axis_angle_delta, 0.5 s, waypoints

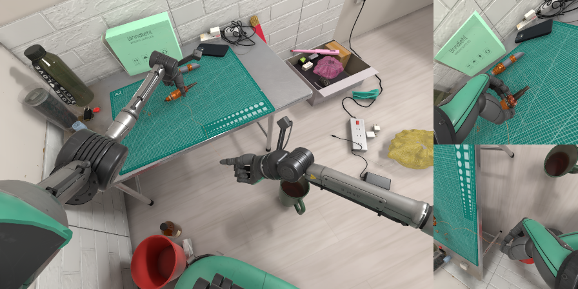R 457 195 59, -19 97 -16, 28 -10 -95, 0, tips 15 42 124, 16 52 126, 6 44 67, -10 42 59, -22 40 53. L 699 477 52, -1 -1 -100, -72 -69 2, 25, tips 16 -22 125, 24 -62 125, 6 -61 125, -10 -43 56, -22 -42 51. Camera 249 36 597, 41 33 -85, 38 -91 -17

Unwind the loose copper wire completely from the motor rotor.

right position: -1.0 1.2 -3.7; rotation: -0.52 -0.27 -0.81 0.3; thumb: 0.0 0.6 -0.2; index: 0.1 -0.7 -0.2; middle: 0.0 0.0 0.0; ring: 0.0 -0.1 0.0; little: 0.1 0.0 0.1
left position: -0.3 0.5 -2.8; rotation: 0.72 0.06 -0.69 2.2; gripper: 1.0; thumb: 0.2 -2.0 -0.5; index: -0.2 1.3 -0.4; middle: 0.0 0.8 -0.4; ring: 0.0 0.0 0.0; little: 0.1 0.1 0.1
